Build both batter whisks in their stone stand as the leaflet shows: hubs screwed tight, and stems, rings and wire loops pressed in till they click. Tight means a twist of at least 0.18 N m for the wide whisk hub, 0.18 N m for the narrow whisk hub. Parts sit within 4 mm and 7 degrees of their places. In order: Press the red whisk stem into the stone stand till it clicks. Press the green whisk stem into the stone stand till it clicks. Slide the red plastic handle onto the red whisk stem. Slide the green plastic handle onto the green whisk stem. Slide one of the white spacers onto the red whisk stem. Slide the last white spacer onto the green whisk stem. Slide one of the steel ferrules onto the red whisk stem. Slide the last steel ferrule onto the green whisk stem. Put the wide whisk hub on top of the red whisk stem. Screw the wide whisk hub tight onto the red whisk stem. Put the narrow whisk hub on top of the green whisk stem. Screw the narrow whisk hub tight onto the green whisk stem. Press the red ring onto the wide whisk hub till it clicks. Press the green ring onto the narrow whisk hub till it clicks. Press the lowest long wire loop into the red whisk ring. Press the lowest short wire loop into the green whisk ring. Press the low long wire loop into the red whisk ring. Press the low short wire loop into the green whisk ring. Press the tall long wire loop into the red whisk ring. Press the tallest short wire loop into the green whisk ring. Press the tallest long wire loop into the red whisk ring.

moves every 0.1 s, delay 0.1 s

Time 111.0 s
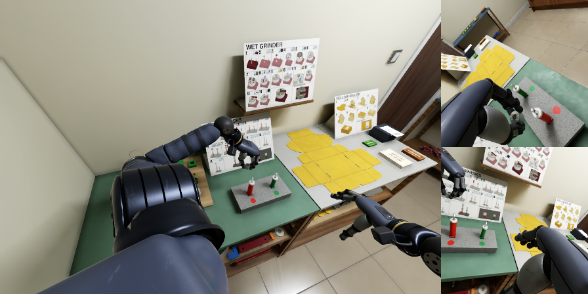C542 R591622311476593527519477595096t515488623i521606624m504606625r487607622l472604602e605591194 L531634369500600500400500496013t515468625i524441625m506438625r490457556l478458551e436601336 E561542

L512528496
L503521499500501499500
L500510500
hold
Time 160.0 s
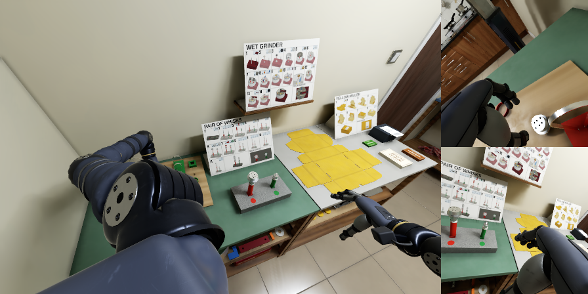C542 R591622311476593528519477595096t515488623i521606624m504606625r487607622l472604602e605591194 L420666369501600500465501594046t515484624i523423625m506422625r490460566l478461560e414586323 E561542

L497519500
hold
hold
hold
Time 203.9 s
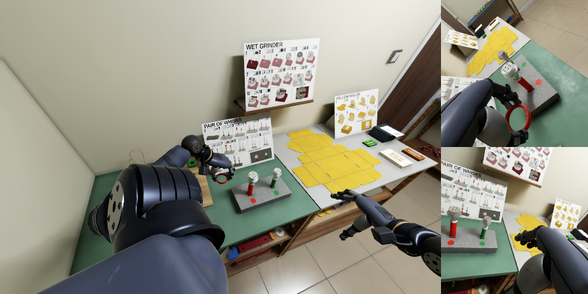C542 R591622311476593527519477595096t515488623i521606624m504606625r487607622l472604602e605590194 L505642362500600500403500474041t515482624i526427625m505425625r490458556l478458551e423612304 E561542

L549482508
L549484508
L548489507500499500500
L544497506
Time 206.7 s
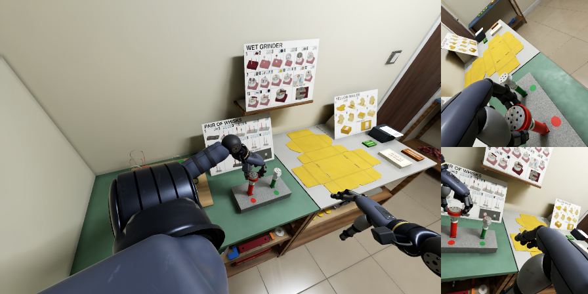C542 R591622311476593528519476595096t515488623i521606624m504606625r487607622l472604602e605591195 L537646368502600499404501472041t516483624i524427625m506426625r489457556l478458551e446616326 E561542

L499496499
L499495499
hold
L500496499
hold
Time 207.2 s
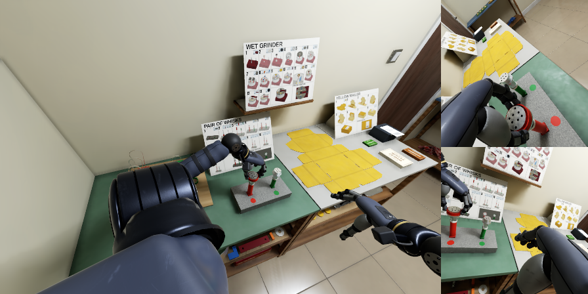C542 R590622310476593527519477595096t515488623i521606624m504606625r487607622l472604602e605590194 L537645367501600498404500472042t516483624i524427625m506426625r489457556l478458551e445615326 E561542

Lt502462488i498520495m499518494
Lt501485497i499508498m500507498
Lt500501500i500499500m500499500
Lt500502500i500498500m501498500
Lt500503500i500497500m501497500
Lt500503500i500496500m500497500
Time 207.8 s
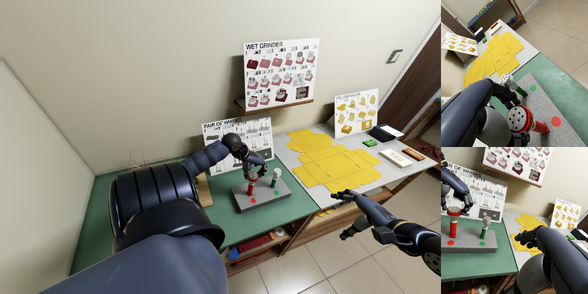C542 R591622310476593527519477595096t515488623i521606624m504606625r487607622l472604602e605590194 L537644367501600498404501472047t516486624i524424625m506424625r489457556l478458551e445615326 E561542

Lt500509499i500489500m500489500r500501504l501502502
Lt499507500i500492500m500491500l501502505
Lt499503500i500495500m500495500r500502507l500501504
Ll500501503
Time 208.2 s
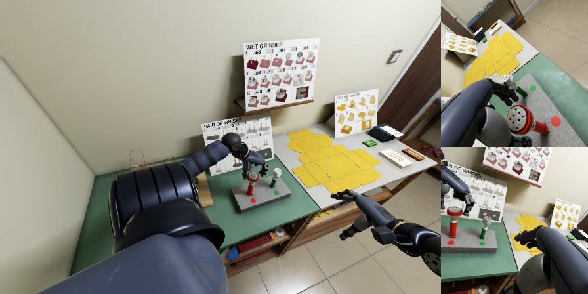C542 R591622310476593528519477595096t515488623i521606624m504606625r487607622l472604602e605590194 L537644367501600498404500472064t516493624i524415625m506414625r490458560l479460554e445615326 E561542

Lr500501504l500500502
Lt500499500
Lt500499500r500500502l501500502
hold
L500498500l501500502
L499486500l500500502
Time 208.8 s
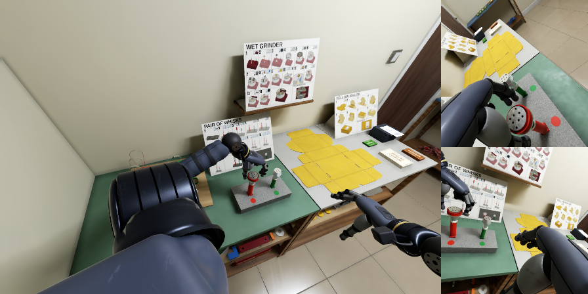C542 R591622311476593528519477595096t515488623i521606624m504606625r487607622l472604602e605590194 L537644367501600498404500472062t515492624i524415625m506415625r490460565l479461558e445615326 E561542

L495474501500498500500
L480476507500495500500
L462486512500492500500
L451499515500489500500e474500476
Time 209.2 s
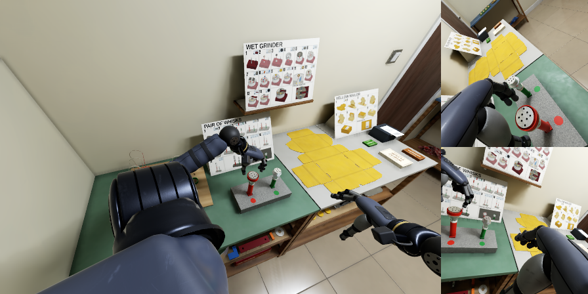C542 R590622311476593528519477595096t515488623i521606624m504606625r487607622l472604602e605590194 L533636368501600498405500469062t515492624i524415625m506415625r490460566l478461560e442613328 E561542

L448510516500488501500e476504470
L449518517500486501500
L451521517501485501500
L452522516501485501500
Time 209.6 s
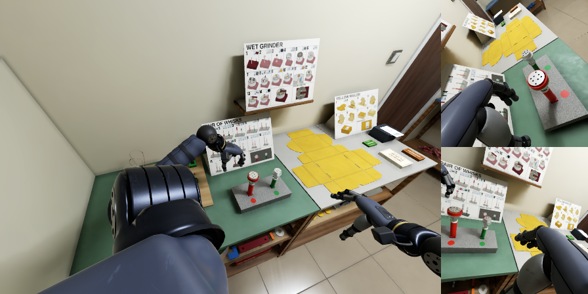C542 R591622311476593528519477595096t515488623i521606624m504606625r487607622l472604602e605591194 L511639375501600498412500452062t515492624i524415625m506415625r490460566l478461560e432614316 E561542

L452523516500485501500
L452524515500485501500
L453526515501486501500
L454528515501486501500
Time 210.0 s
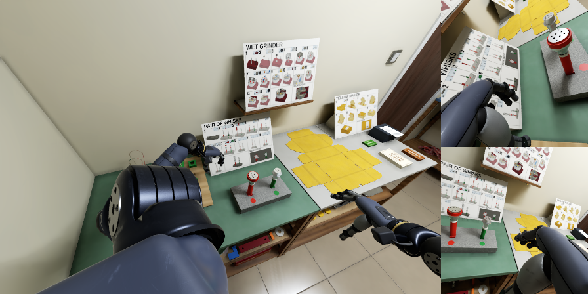C542 R591622311476593528519477595096t515488623i521606624m504606625r487607622l472604602e605591194 L490649383501600499426500433062t515492624i524415625m506415625r490460566l478461560e427615304 E561542

L456530515501486501500
L460534513501488500500
L465538511500489500500
L477538508500492501500
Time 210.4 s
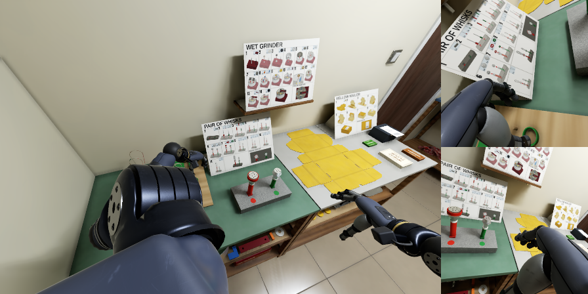C542 R591622311476593528519477595096t515488623i521606624m504606625r487607622l472604602e605591194 L471663389501600500440500420062t515492624i524415625m506415625r490460566l478461560e426617297 E561542

L490534504501496501500
L497521501501498501500
hold
hold
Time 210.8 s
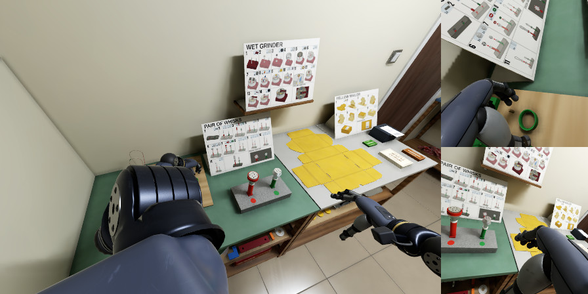C542 R591622310476593527519477595096t515488623i521606624m504606625r487607622l472604602e605591194 L464677391500600500447500415062t515492624i524415625m506415625r490460566l478461560e429620295 E561542

hold
L502512500
L503524501
L502524501
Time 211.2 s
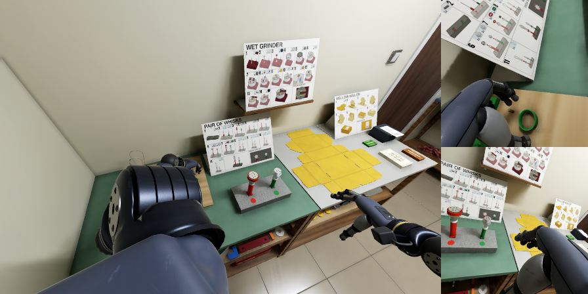C542 R591622311476593528519477595096t515488623i521606624m504606625r487607622l472604602e605591195 L464678391500600500447500415062t515492624i524415625m506415625r490460566l478461560e430620296 E561542

L501517501
L500509500
hold
hold
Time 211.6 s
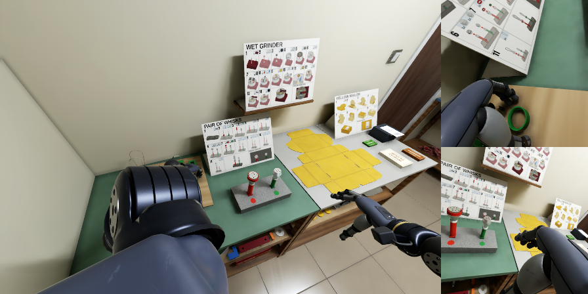C542 R591622310476593528519477595096t515488623i521606624m504606625r487607622l472604602e605591194 L465686392500600500447500415061t515492624i524415625m506415625r490460566l478461560e433622297 E561542

hold
Lt500496500i500504500m500504500
Lt500495500i500505500m500505500
Lt500495500i500505500
Lt500496500i500505500m500505500
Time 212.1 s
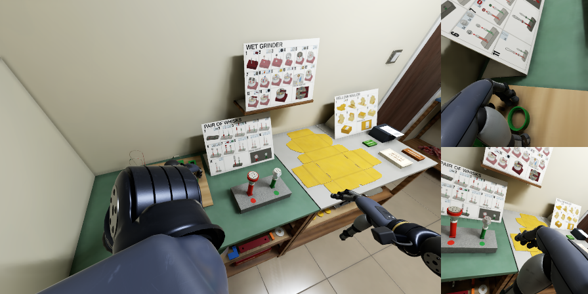C542 R591622311476593528519477595096t515488623i521606624m504606625r487607622l472604602e605591194 L465686392500600501447500415055t515488624i524419625m506417625r490460566l478461560e433622297 E561542

Lt500496500i500505500m500505500
Lt500496500i500505500m500505500
Li500505500m500505500
Lt500496500i500505500m500505500
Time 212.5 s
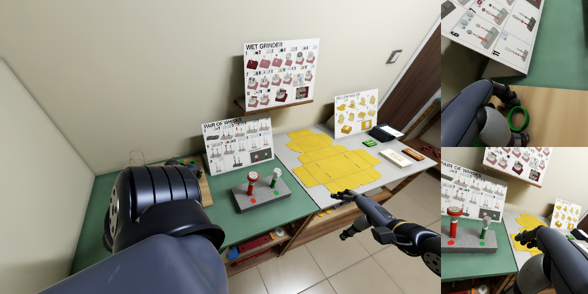C542 R591622311476593528519477595096t515488623i521606624m504606625r487607622l472604602e605591195 L465686392500600500447500415047t515485624i524424625m506422625r490460566l478461560e433622297 E561542

Lt500496500i500505500m500505500
Lt500496500i500506500m500505500
Lt500495500i500506500m500505500
Lt500495500i499506500m500505500
L500501499t499500500i499507500m500502500
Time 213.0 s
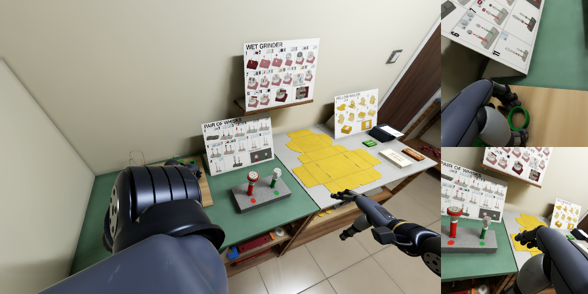C542 R591622311476593528519477595096t515488623i521606624m504606625r487607622l472604602e605591195 L465686392500600500447500415038t515481625i524429626m506428625r490460566l478461560e433622297 E561542

Lt500498499i499504499
Lt501481496i499511497m500508497r500500499l501500499
Lt503463488i498518494m500516494r500500497l501500497
L500499499t505453480i497524491m499522490
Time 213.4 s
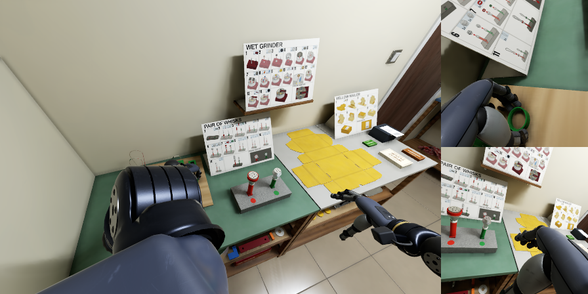C542 R591622311476593528519477595096t515488623i521606624m504606625r487607622l472604602e605591194 L465686392500600500447500415035t515480624i524431626m506430625r490460566l478461560e433622297 E561542

L500490499499501500500t505455481r500500497l501500497
L502478500500502500500i496525491m499523490r500500497l501500497
L506466500500505500500e491493501
L511457499500507500500t506456480r500500497l500500498
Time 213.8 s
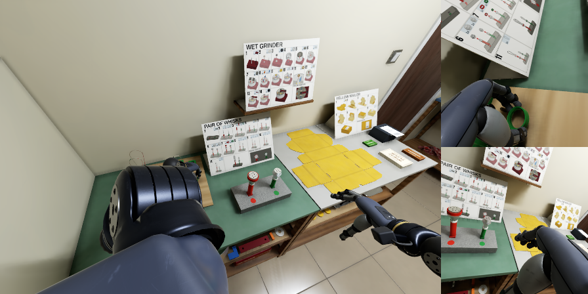C542 R591622310476593527519477595096t515488623i521606624m504606625r487607622l472604602e605591194 L465682391500600500446500416032t515478624i524432625m505430625r490460562l479461556e431621296 E561542

L519455498500509500500r500499497l500500498
L526458497500510500500
L533462496500510500500t504456480r500499498l500499498
L539467495499511500500
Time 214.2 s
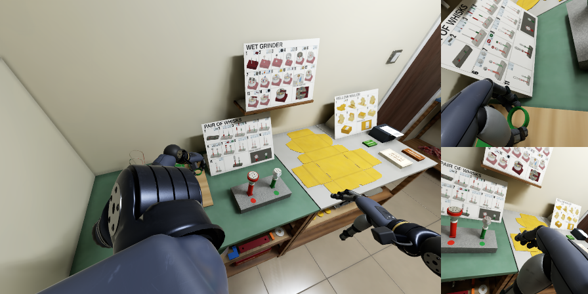C542 R591622311476593528519477595096t515488623i521606624m504606625r487607622l472604602e605591195 L473663390500600501436500423032t516478624i523431626m505431625r490459558l479461553e427617300 E561542

L543471495499512499500
L545475494500513499500r500499499l500499499
L547479494500513500500
L549482494500513500500
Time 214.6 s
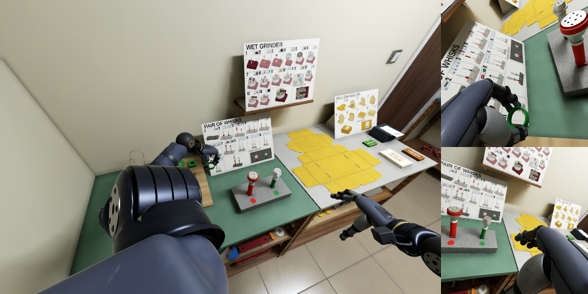C542 R591622311476593528519477595096t515488623i521606624m504606625r487607622l472604602e605591194 L491650388500600500423500436032t516478624i523431626m505431625r490459557l478460552e428614309 E561542

L549484494500513499500t503456480r500499499l500499499
L549485493500513499500
L550485493500513500500
L550485493500513500500
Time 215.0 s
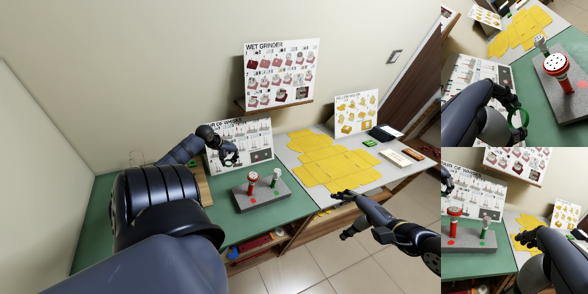C542 R591622310476593527519477595096t515488623i521606624m504606625r487607622l472604602e605591194 L513643385500600500412500453032t515478624i523431626m505430625r490457556l478458551e435612322 E561542

L550485493500513499500e530495528
L550486493500513499500e534496526
L550487493500512499500
L550489493500511499500
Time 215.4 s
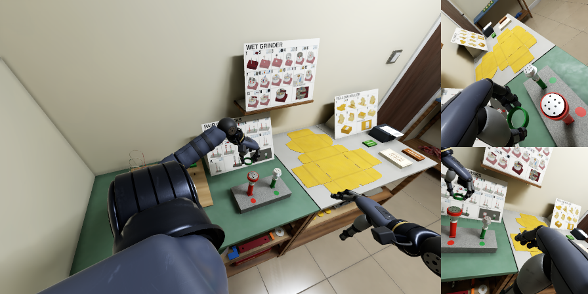C542 R591622311476593528519477595096t515488623i521606624m504606625r487607622l472604602e605591194 L535637382500600500404500471032t515478624i523431626m505430625r490457556l478458551e448610335 E561542

L551493493500511499500
L550498493500510499500
L544509494500508500500
L536520495500507500500
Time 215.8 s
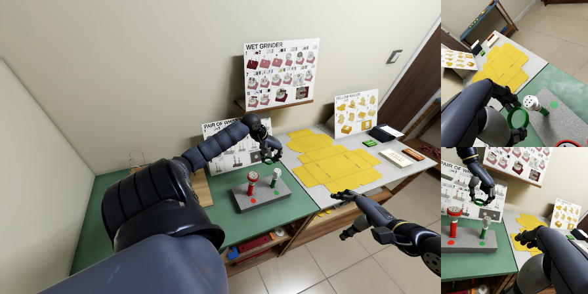C542 R591622310476593527519477595096t515488623i521606624m504606625r487607622l472604602e605591194 L557634379500600500401500487032t515478624i523431626m505430625r490457556l478458550e466608343 E561542

L521525496500504499500
L507524498
L499515500500500499500
L498505500
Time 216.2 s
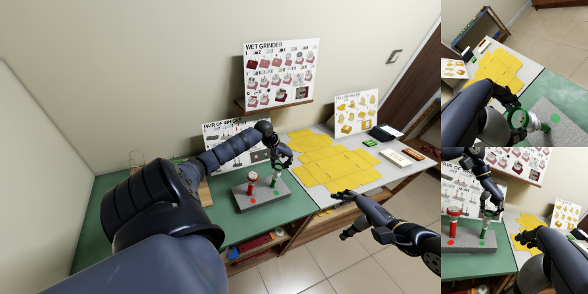C542 R590622311476593527519477595096t515488623i521606624m504606625r487607622l472604602e605591194 L567643378500600500400500494032t515478624i523431626m505430625r490457556l478458550e475611342 E561542

hold
hold
L502501499
L502502499
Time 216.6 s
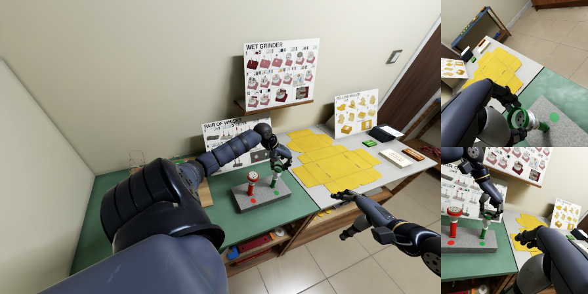C542 R591622311476593528519477595096t515488623i521606624m504606625r487607622l472604602e605591194 L567644378500600500400500494032t515478624i523431626m505430625r490457556l478458550e475611341 E561542

L501503499
L500503499
L500504499
L500504500
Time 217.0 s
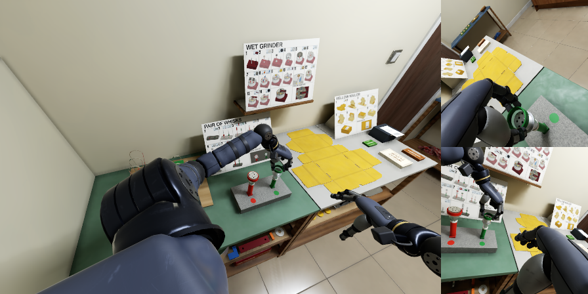C542 R591622311476593528519477595096t515488623i521606624m504606625r487607622l472604602e605591194 L567646378500600500400500494032t515478624i523431626m505430625r490457556l478458550e476611341 E561542

L500505500
L500507500
L500508499
L500510500
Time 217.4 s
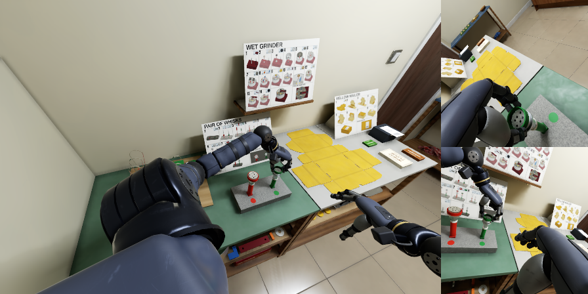C542 R591622311476593528519477595096t515488623i521606624m504606625r487607622l472604602e605591195 L567648378500600500400500494032t515478624i523432626m505431625r490457556l478458550e476612340 E561542

L500511500
L500512499
L500515500
L500517500
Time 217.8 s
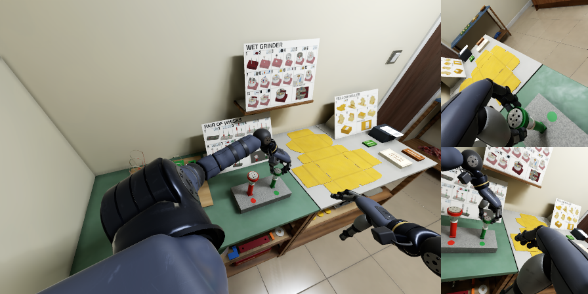C542 R591622311476593528519477595096t515488623i521606624m504606625r487607622l472604602e606591195 L568651378501600500400501494032t514478624i523432625m505431625r490457556l478458550e476613340 E561542

L500509500
L500501500
L500497501
L500495500
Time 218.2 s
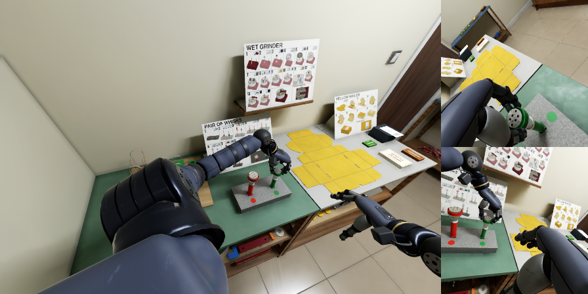C542 R591622311476593528519477595096t515488623i521606624m504606625r487607622l472604602e605591195 L568651378500600500400501494032t514479624i523433625m505431624r490457556l478458550e476613340 E561542

hold
L500496500
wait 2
Lt503475493i499512496m501511496
Lt499500500i500501500m500501500
L500496500t500501500i500499500m500499500
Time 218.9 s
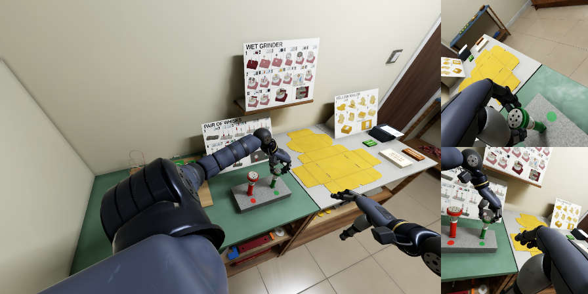C542 R591622310476593527519477595096t515488623i521606624m504606625r487607622l472604602e605590194 L567650377500600500400500494032t514479624i524432625m505431625r490457556l478458550e475613339 E561542

Lt499502500i499497500m499497500
Lt500502500i499496500m500496500
Lt500506499i500492500m500492500r500501502l500501501
Lt501507500i500491500m501492500r500503503l501502505
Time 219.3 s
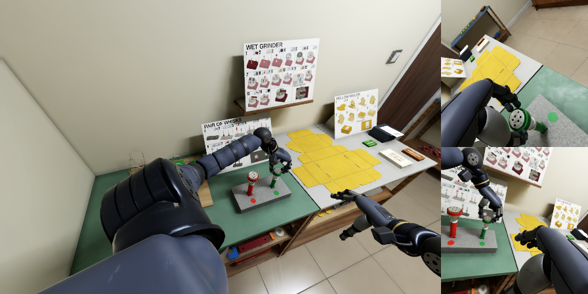C542 R591622311476593528519477595096t515488623i521606624m504606625r487607622l472604602e605591195 L568649378501600500400501494039t514482624i523429626m505428625r490457556l478458550e475612340 E561542

Lt501505500r500502506l500501504
Lt501501500r500501504l501502504
Lt500499500m501499500l501501504
Lr500500502l501501504
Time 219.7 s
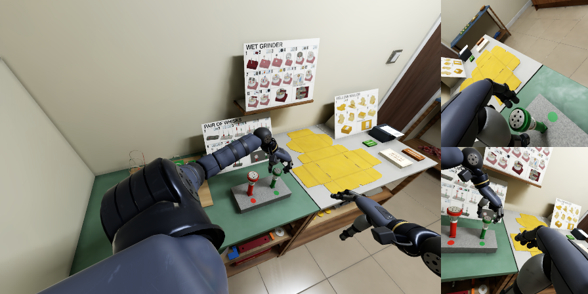C542 R591622310476593527519477595096t515488623i521606624m504606625r487607622l472604602e605591194 L567649378500600500400500494053t515488624i523420626m506420625r490460561l478460555e475612340 E561542

Lr500500502
Lr500500502
Lr500500502l500500501
L500492500r500500502
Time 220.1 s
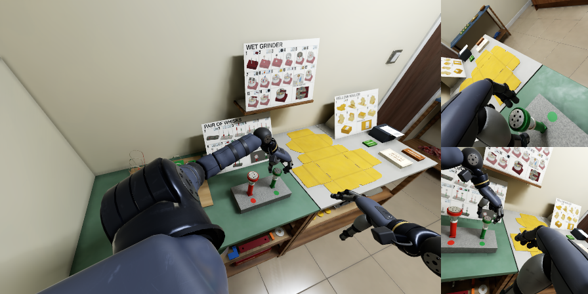C542 R591622311476593528519477595096t515488623i521606624m504606625r487607622l472604602e605591194 L567649378500600500400500494053t515487624i523420626m506420625r490460563l479461559e475612340 E561542

L500480500r500500502
L500468500
L500460500e504491509
L500456500
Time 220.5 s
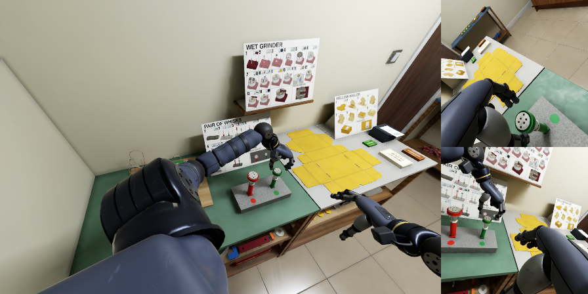C542 R591622311476593528519477595096t515488623i521606624m504606625r487607622l472604602e605591194 L567642377500600500400500494053t515487624i523420626m506420625r490460566l479461559e475610342 E561542

L500455500
L500456500
L500459499
L499470500
